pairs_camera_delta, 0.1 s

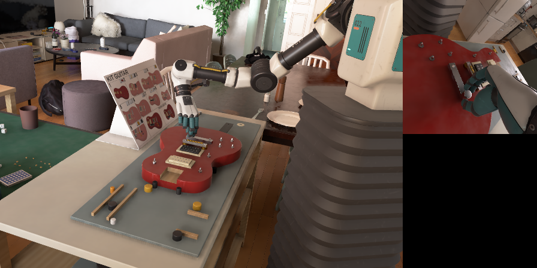R -45 -9 1331, -9 92 39, 36 39 -84, 21, tips 15 29 125, 24 64 126, 6 65 126, -10 41 66, -22 40 59. Base. Camera 604, 9 -91 -40

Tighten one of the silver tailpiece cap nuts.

position x=+0 y=+0 z=+0 rotation rx=+0.0 ry=+0.1 rz=+0.0 grip=-9 thumb thumb_x=+0 thumb_y=+5 thumb_z=+0 index index_x=+0 index_y=-3 index_z=+0 middle middle_x=+0 middle_y=-5 middle_z=+0 ring ring_x=+0 ring_y=+0 ring_z=-1 little little_x=+0 little_y=+0 little_z=+0 | base forward=+0 left=+0 turn_left=+0.0
